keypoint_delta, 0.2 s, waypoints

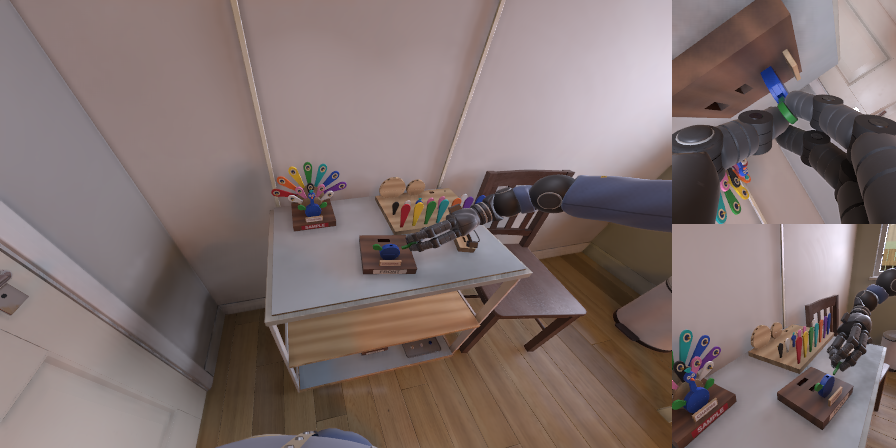R 229 473 465, -89 44 -12, -18 -56 -81, 0, tips 0 -7 176, 15 10 178, -15 4 176. Base. Camera 1335, 0 66 75, 100 1 0

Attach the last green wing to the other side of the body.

R499503502498498497498496498t500512495i500483492m500494498 B500500500
